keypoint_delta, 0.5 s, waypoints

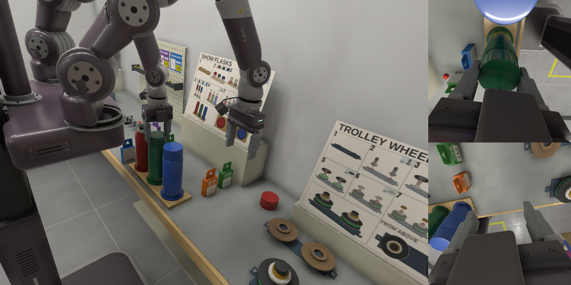R 113 326 608, -1 100 0, 66 0 -75, 78. L -165 395 763, -1 100 0, -83 -1 -56, 63. Base. Camera 598, 5 46 89, 99 -10 0

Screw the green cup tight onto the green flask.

R501500500500501500500501500 L500510500503499579495500423 B500500500
